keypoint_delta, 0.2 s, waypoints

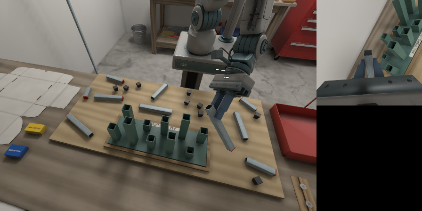R 163 353 255, -47 54 -70, -38 60 71, 20. Base. Camera 559, -1 77 63, 100 1 0

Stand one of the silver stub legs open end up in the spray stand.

R474488496514501496517471464 B500500500
